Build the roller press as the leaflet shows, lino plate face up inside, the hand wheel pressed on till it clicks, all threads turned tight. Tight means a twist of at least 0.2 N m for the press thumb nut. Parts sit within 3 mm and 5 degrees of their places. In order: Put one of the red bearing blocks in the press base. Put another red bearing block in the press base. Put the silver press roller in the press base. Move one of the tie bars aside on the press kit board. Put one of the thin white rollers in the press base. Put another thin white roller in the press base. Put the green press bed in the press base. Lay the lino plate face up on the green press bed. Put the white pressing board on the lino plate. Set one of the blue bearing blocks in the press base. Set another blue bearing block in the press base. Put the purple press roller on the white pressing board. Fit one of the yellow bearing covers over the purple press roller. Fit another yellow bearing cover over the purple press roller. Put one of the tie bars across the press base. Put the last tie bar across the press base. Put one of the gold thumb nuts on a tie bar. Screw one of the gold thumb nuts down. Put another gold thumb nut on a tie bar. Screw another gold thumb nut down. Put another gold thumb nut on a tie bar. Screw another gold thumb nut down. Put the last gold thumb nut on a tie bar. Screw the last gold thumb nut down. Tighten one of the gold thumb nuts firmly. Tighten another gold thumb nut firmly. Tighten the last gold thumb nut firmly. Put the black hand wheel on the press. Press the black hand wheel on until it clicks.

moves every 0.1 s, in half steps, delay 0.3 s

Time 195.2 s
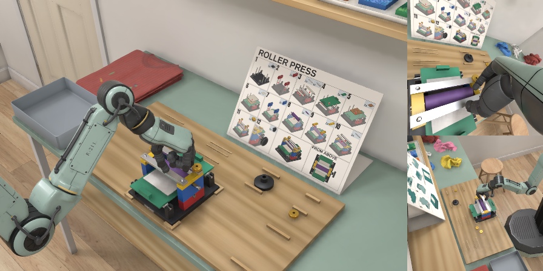C539 R474700476497600500600503502017t519531649i520582650m508552590r487548580e396690420

R502492500
R502492500
hold
hold
hold
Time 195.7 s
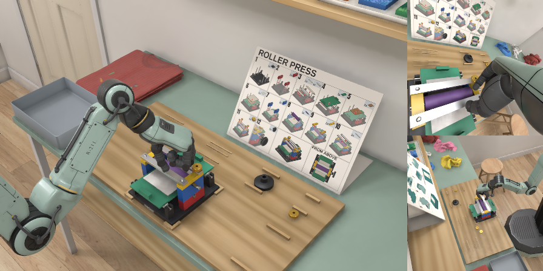C539 R475699476497600500600503502017t519531649i520582650m508552590r487548580e396690420

R502478498500502500500
R509458498500504500500
R538458494500512498500
R570472486498522498500
R590500482498528500500
R596528481498530498500
